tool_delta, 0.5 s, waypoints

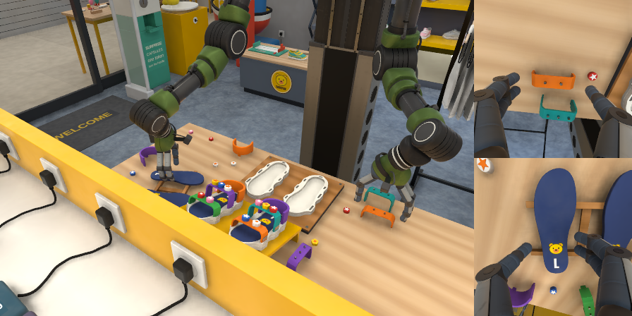R -226 649 876, 5 100 -1, -13 0 -99, 66, tips 0 -42 145, 12 41 146, -12 41 146. L 358 633 672, 0 100 0, -83 0 56, 103, tips 0 61 146, 12 -59 147, -12 -59 147. Base. Camera 691, -2 57 82, 100 3 0

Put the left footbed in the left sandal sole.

R500502518500500500485t500508500i500492500m500492500 L499499500500500500501t500500500i500499500m500500500 B500500500
